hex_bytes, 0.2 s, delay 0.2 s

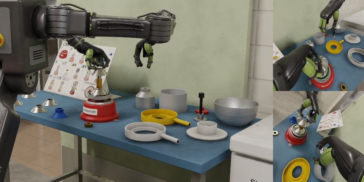R 35 286 1773, 0 100 -1, -69 0 72, 38, tips 15 20 124, 24 74 125, 6 73 125, -10 40 66, -21 39 59. L -153 314 1778, 28 88 -38, -81 0 -59, 18, tips 17 -23 107, 17 -68 108, 6 -45 62, -10 -43 56, -22 -42 50. Base. Camera 524, 0 22 98, 100 -1 0

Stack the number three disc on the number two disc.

80080080080080080099B8008008008008008008008008008008008008008008007A48088B3800800800F8A800800800800800800800800800800800800800800800800800800
